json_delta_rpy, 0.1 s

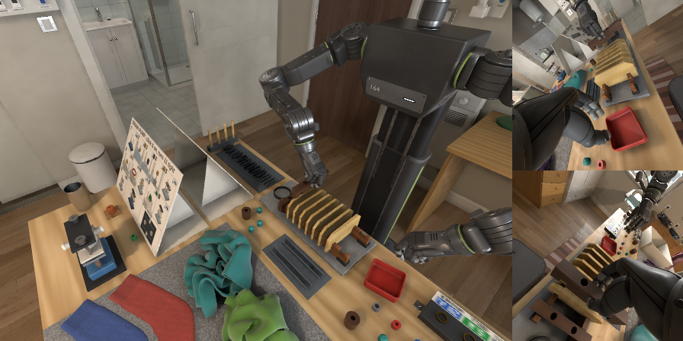R 402 -29 158, 0 -17 -99, 1 99 -17, 15, tips 12 26 104, 20 54 105, 5 54 105, -9 36 47, -18 35 42. L 404 310 142, 0 -1 -100, -47 88 -1, 25, tips 13 -21 105, 20 -57 106, 6 -58 105, -9 -34 55, -18 -32 50. Base. Camera 917 367 734, -46 -61 -65, -79 61 -2

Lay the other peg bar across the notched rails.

{"right": {"position": {"x": 0.3, "y": 14.6, "z": -1.6}, "rotation": {"roll": 0.4, "pitch": 0.0, "yaw": 0.0}, "grip": 0.01}, "left": {"position": {"x": 0.0, "y": -0.5, "z": 0.1}}}
